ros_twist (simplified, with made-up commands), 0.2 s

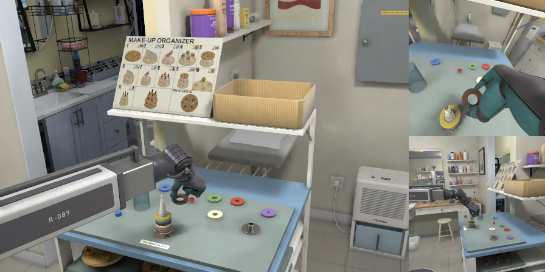R 697 -113 150, 6 44 -90, 95 -31 -9, 19, tips 17 17 122, 15 70 123, 7 33 70, -8 28 64, -17 31 56. Base. Camera -277 -718 775, 83 44 -35, 46 -89 -4

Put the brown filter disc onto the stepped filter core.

twist: {linear: {x: -0.076, y: 0.143, z: 0.131}, angular: {x: 0.07, y: 0.16, z: -0.02}}
gripper: {position: 0.004}
thumb: {thumb_x: 0.003, thumb_y: 0.023, thumb_z: -0.009}
index: {index_x: 0.003, index_y: -0.024, index_z: -0.010}
middle: {middle_x: 0.000, middle_y: 0.000, middle_z: 0.000}
ring: {ring_x: 0.000, ring_y: 0.000, ring_z: 0.000}
little: {little_x: 0.000, little_y: 0.000, little_z: 0.000}
cmd_vel: {linear: {x: 0.000, y: 0.000}, angular: {z: 0.00}}
